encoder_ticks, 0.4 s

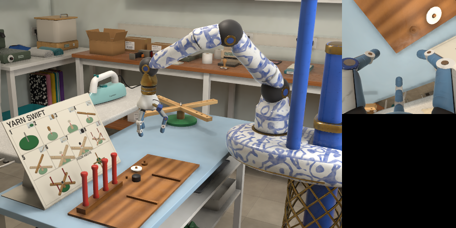R joints -63 42 -43 92 32 59 -17, 480 278 906, 1 -1 -100, 89 46 1, 87, tips 0 -54 146, 44 26 147, -43 25 147. Torso joints 504. Base. Camera -321 1633 1465, 44 -85 -30, -89 -46 2
1326,2526,1554,3095,2410,2715,1855,87,0,-54,146,44,26,147,-43,25,147,504,0,0,2048

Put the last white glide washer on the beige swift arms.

1257,2638,1567,2959,2462,2745,2054,62,0,-40,146,34,19,147,-33,19,147,504,0,0,2048
